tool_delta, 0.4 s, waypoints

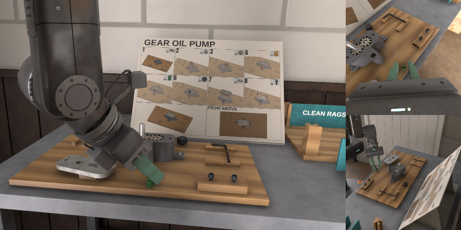R -33 229 452, 53 75 39, 59 0 -81, 27. Camera 272, 1 27 96, 100 -3 0

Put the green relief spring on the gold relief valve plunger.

R500500500500501500473
